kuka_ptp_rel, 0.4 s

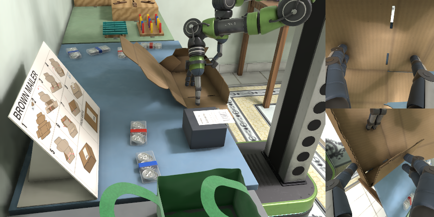R joints -24 -24 109 15 -79 24, 372 -74 897, 64 19 -75, 77 -21 60, 96, tips 0 -57 146, 12 56 146, -12 55 147. L joints -28 6 70 -35 -95 -59, 441 102 816, 2 -1 -100, 1 100 -1, 126, tips 0 75 145, 12 -74 147, -12 -74 147. Torso joints 784. Base. Camera 722 1138 1416, -13 -83 -54, -99 14 2

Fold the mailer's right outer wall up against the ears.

R: PTP_REL {A1 2.95, A2 6.94, A3 -6.39, A4 7.94, A5 -10.10, A6 -1.27}
R: GRIP(91.5)
L: PTP_REL {A1 -0.02, A2 -0.03, A3 0.06, A4 0.00, A5 -0.03, A6 0.01}
L: GRIP(117.1)
